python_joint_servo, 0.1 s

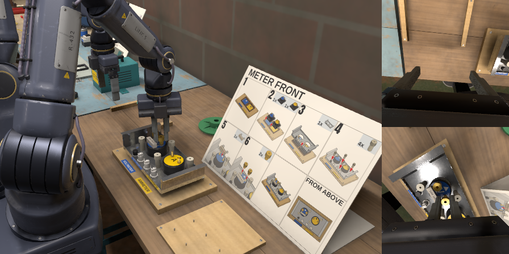R joints -61 45 -38 108 13 45 -48, 387 -10 93, 0 0 -100, 92 -38 0, 17. L joints -16 6 -14 124 -24 53 17, 335 238 151, 0 0 -100, 1 -100 0, 110. Torso joints 472. Base. Camera 15 -777 595, 45 74 -49, 85 -52 0
right.servo_j([-1.059, 0.792, -0.666, 1.883, 0.221, 0.777, -0.837])
right.gripper.move(0.017)
left.servo_j([-0.281, 0.102, -0.250, 2.169, -0.415, 0.921, 0.301])
left.gripper.move(0.110)
torso.move(0.472)
base.move(0.000, 0.000, 0.000)

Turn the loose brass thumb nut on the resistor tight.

right.servo_j([-1.150, 0.852, -0.800, 1.883, 0.378, 0.813, -0.469])
right.gripper.move(0.000)
left.servo_j([-0.281, 0.100, -0.250, 2.169, -0.415, 0.923, 0.301])
